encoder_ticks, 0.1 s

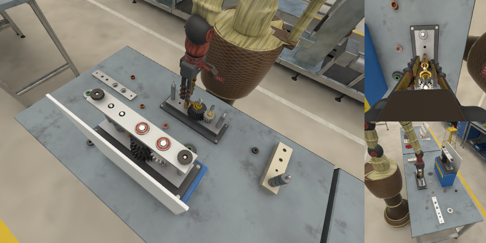R joints 7 5 46 110 1 17 81, 425 -48 139, 2 0 -100, -100 -1 -2, 32. Torso joints 416. Base. Camera 839 164 675, -46 -24 -86, -58 81 8
2132,2102,2577,3305,2062,2243,2968,32,416,0,0,2048

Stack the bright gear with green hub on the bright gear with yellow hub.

2141,2058,2541,3325,2058,2302,2963,44,416,0,0,2048
